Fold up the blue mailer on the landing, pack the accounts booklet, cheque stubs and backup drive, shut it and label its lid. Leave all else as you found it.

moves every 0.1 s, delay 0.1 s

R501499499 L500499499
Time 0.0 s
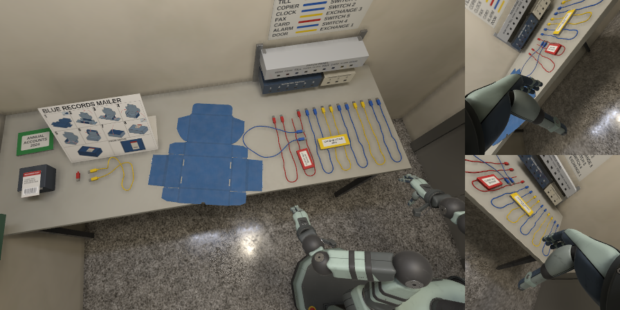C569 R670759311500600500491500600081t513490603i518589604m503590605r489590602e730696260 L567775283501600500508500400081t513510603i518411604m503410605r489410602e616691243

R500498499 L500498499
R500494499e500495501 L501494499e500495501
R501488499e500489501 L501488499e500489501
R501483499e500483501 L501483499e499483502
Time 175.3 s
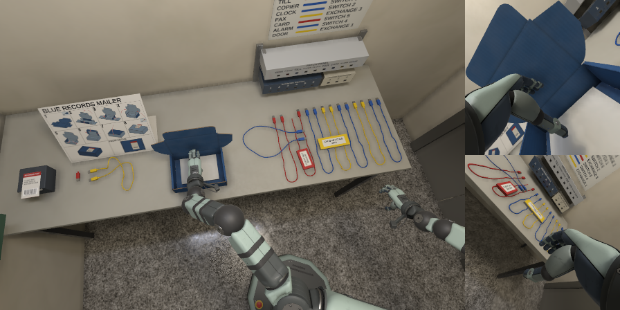C569 R657774306500600508486492599055t513506605i518573606m503574605r490574602e678674235 L462783349494587549512550414081t513512603i517415605m503410605r489410602e497704275

L500499498
hold
L500499498
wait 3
L507482487499502500500i500498499m500501500r500503500
L514466475497504500500t500491503i500503501m500504501
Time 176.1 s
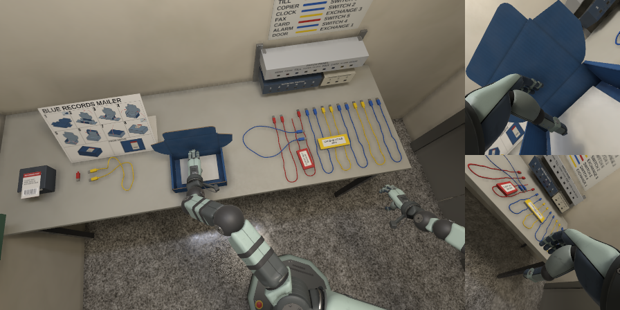C569 R657774306500600508486492599055t513506605i518573606m503574605r490574602e678674235 L462784349494587549512549414081t513510603i517415605m503410605r489410602e497704275

L523467468494506501500t500499500i500499499m500502500r500501500
L532478465490509501500t500493502i500501500m500504500r501500500
L536485465488511501500t499502500i500497499m500501500
L536487465488512500500r500501500
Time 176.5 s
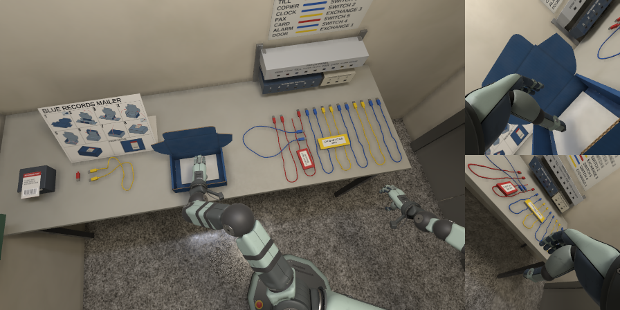C569 R657774305500600508486492599055t513506605i518573606m503574605r490574602e678674235 L471772336497591542504542409078t513506604i517418606m503413605r489412602e505688274

L536487464488512500500m500499500
L537487464487512500500
L537486464487512501500t500501500
L534487466489511501500e524477489
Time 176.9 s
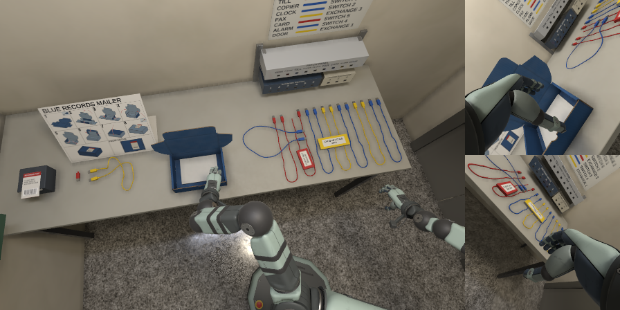C569 R656774306500600508486492599055t513506605i518573606m503574605r490574602e678674235 L487766321503597524487525404080t512507604i517416606m503414605r489413602e517678273

L522492478493507500500e512484490
hold
hold
hold
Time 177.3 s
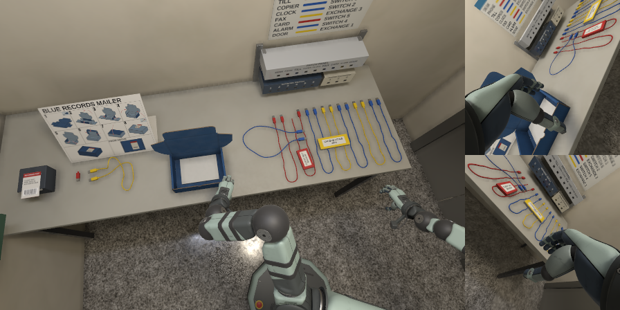C569 R657774305500600508486492599055t513506605i518573606m503574605r490574602e678674235 L497763311504599514477515404081t512508604i517416606m503413605r489413602e523671270

hold
hold
L502498498
L502499498
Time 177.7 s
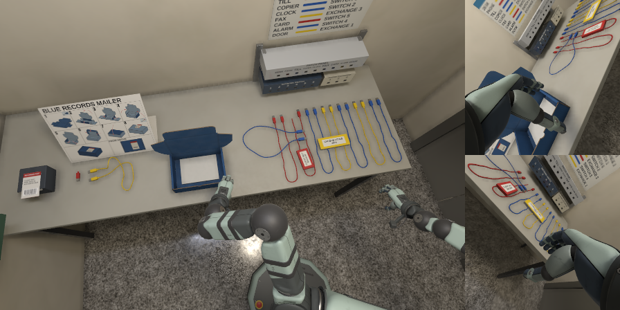C569 R657774306500600508486492599055t513506605i518573606m503574605r490574602e678674235 L497763311504599514477514404081t512508604i517416606m503413605r489413602e523671270

hold
hold
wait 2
L501499499
L503501499500500499500
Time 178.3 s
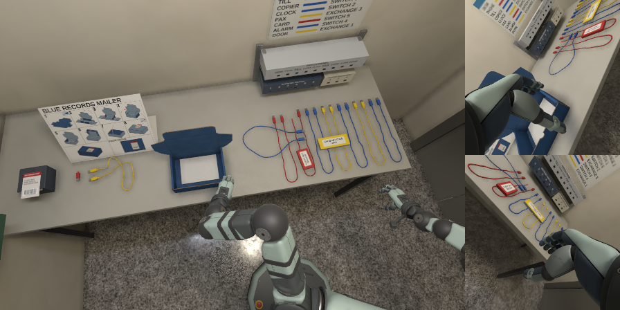C569 R657774306500600508486492599055t513506605i518573606m503574605r490574602e678674235 L497763311504599514477514404081t512508604i517416606m503413605r489413602e523671270

L506504501499501498500e499501500
L510507503498501497500e497501500
L515510504498501496500e495502500
L519513505498502495500e493503500
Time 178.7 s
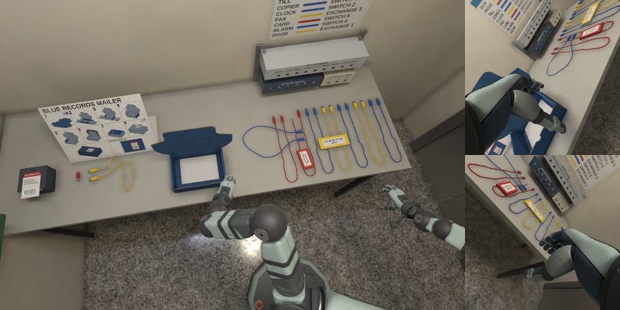C569 R657774306500600508486492599055t513506605i518573606m503574605r490574602e678674235 L499765312507599512476513404081t512508604i517416606m503413605r489413602e522672270

L524515507497503493500e491504499
L529514509497503492500e490504499
L534514510497503492500e489504499
L539512511497504492500e488505499
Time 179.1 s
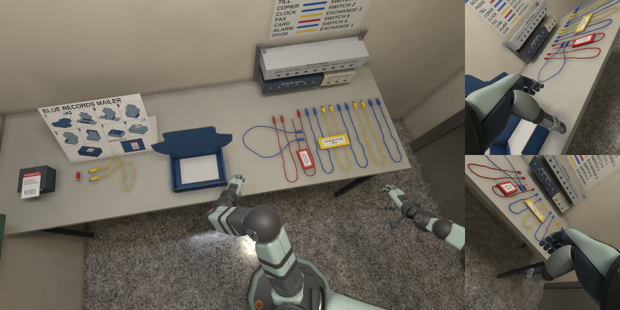C569 R657774306500600508486492599055t513506605i518573606m503574605r490574602e678674235 L510772316517598507474512404081t512508604i517416606m503413605r489413602e518673269

L543508513498505491500e488505498
L547503514498505491500e487506498
L550499513498505491500e488506498
L552496510499507493500e490506499
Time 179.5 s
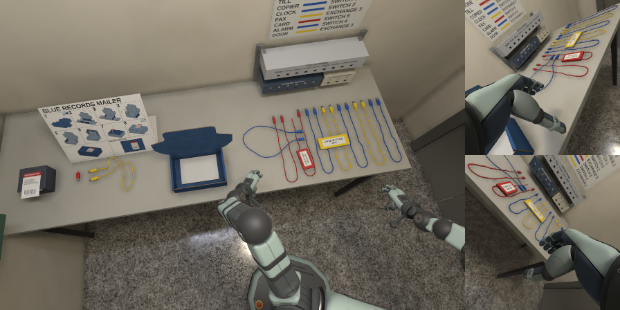C569 R657774306500600508486492599055t513506605i518573606m503574605r490574602e678674235 L529776321530595501468511406081t512508604i517416606m503413605r489413602e513675268

L554496504499510497500e493506501
L555498497499512501500e496506503
L553501490499514504500e500506506
L550501485500516506500e502506507
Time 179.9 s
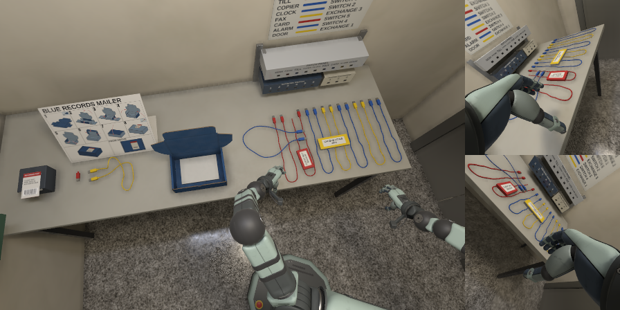C569 R657774306500600508486492599055t513506605i518573606m503574605r490574602e678674235 L553775323535594494455511411081t512508604i517416606m503413605r489413602e509677268

L547498482501517506500e503506507
L543495481502517507500e503505506
L538492481503516507500e503505506
L533490481503515506500e502504505
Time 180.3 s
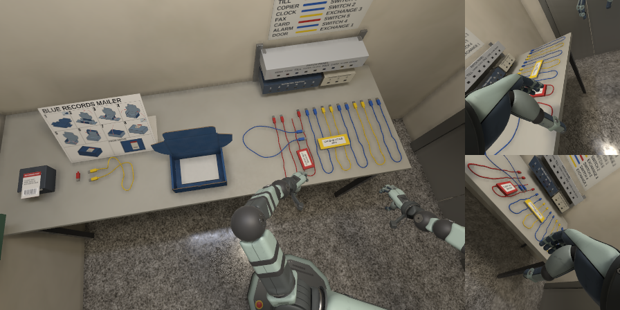C569 R657774306500600508486492599055t513506605i518573606m503574605r490574602e678674235 L573775316523597488433506426081t512508604i517416606m503413605r489413602e510679270

L528488482504515506500e502504505
L524487483505514506500e502503504
L520487485505512506500e501502503
L516487487505510505500e502503503
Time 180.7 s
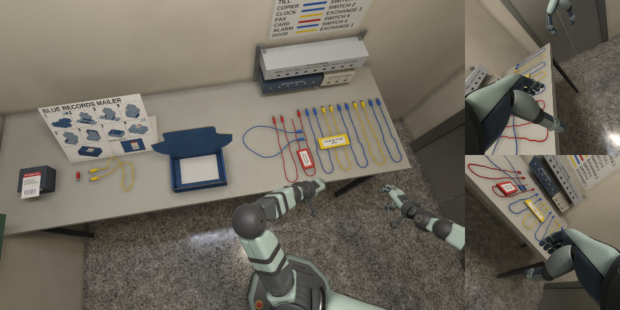C569 R657774306500600508486492599055t513506605i518573606m503574605r490574602e678674235 L585770309511599490418503443081t512508604i517416606m503413605r489413602e510681272

L512488488505509504500e502502503
L509489490504508504500e502501502
L507491492504506503500e502502502
L506493494503504502500e501502502
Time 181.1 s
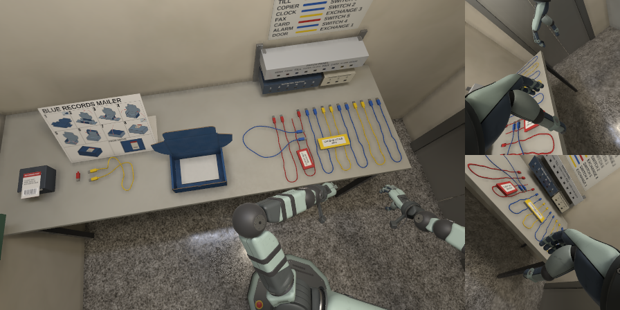C569 R657774306500600508486492599055t513506605i518573606m503574605r490574602e678674235 L590765304502600497410501456081t512508604i517416606m503413605r489413602e511681272

L504494496502503501500e501501502
Le501500501
hold
L500499499
